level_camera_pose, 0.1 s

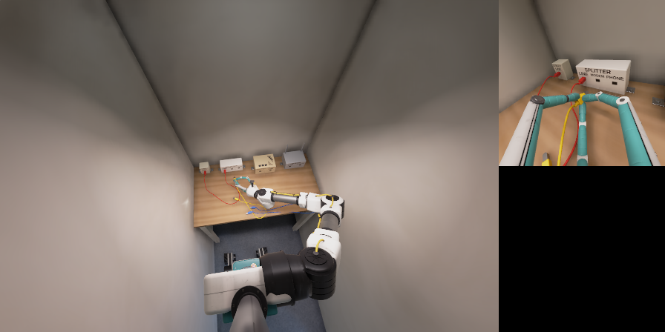R -96 1155 562, -68 36 64, 68 64 36, 7, tips 0 -11 199, 6 4 196, -9 7 199. Base. Camera 1225, 0 86 51, 100 0 0
R476789391432536564568564536007t500500500i500500500m500500500 B500500500

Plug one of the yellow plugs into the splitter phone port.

R479790398434534567560577520000t499513495i498499500m512482492
